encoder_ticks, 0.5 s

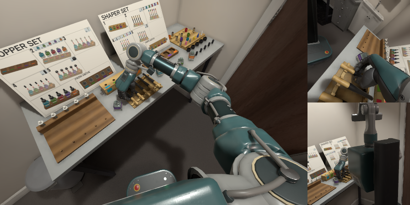R joints 61 23 -60 80 92 -90 -69, 515 7 29, 1 -5 -100, -49 87 -5, 13, tips 15 33 124, 24 61 125, 6 61 125, -10 41 59, -22 41 54. Torso joints 645. Base. Camera 123 -20 534, 53 -14 -83, -25 -97 0
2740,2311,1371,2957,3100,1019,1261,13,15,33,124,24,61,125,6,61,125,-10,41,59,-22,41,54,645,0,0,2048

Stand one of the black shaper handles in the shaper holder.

2742,2321,1403,2965,3130,1021,1322,0,16,38,123,23,59,124,6,59,124,-10,41,60,-21,40,54,645,0,0,2048
